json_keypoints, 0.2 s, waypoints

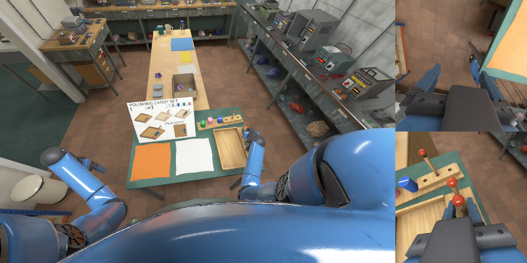R 539 -467 67, 74 -20 -64, -25 -97 0, 30. L 410 492 156, 0 0 -100, 0 -100 0, 94. Base. Head -12 57. Camera 99 -15 869, 53 -11 -84, -21 -98 0
{"right": {"points": [450.3, -443.6, 144.6, 545.5, -442.8, 67.3, 532.7, -491.4, 67.4]}, "left": {"points": [409.9, 492.5, 275.8, 409.9, 435.5, 155.8, 409.9, 549.5, 155.8]}, "base": [0.0, 0.0, 0.000], "head": [-0.210, 0.996]}

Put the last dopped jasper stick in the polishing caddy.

{"right": {"points": [450.0, -443.7, 177.8, 545.6, -442.8, 101.1, 532.9, -491.4, 101.0]}, "left": {"points": [409.8, 492.6, 275.9, 409.8, 435.6, 155.9, 409.8, 549.6, 155.9]}, "base": [-0.4, 0.2, 0.000]}
